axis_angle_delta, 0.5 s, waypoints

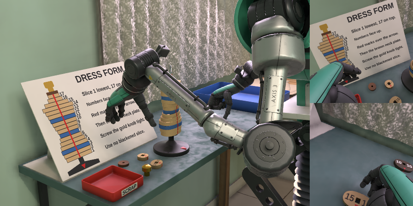R 424 -227 33, -5 39 -92, 100 9 -1, 31, tips 15 15 124, 15 78 125, 7 44 74, -10 40 66, -22 39 59. L 372 312 173, 1 -39 -92, -100 -1 0, 96, tips 15 12 123, 21 -106 124, 4 -106 125, -13 -107 122, -28 -104 102. Camera -295 1054 496, 60 -75 -27, -78 -62 -2

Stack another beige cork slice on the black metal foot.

right position: 0.1 -0.1 -1.5; rotation: -0.06 -0.04 1.00 0.9; gripper: 2.5; thumb: 0.0 0.5 0.0; index: 0.0 -0.5 0.0; middle: 0.0 0.0 0.0; ring: 0.0 0.0 0.0; little: 0.1 0.1 -0.1
left position: 0.0 0.0 0.0
